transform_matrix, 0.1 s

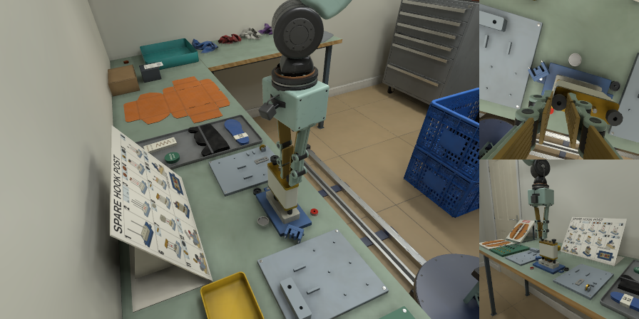R 722 -295 174, 0 0 -100, 15 -99 0, 22. Base. Camera 998 182 647, -23 -76 -61, -93 35 -8
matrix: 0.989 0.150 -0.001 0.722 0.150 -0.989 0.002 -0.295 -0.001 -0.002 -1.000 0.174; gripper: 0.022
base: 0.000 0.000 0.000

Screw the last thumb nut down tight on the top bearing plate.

matrix: 0.977 -0.214 0.000 0.721 -0.214 -0.977 0.002 -0.295 -0.001 -0.002 -1.000 0.174; gripper: 0.000
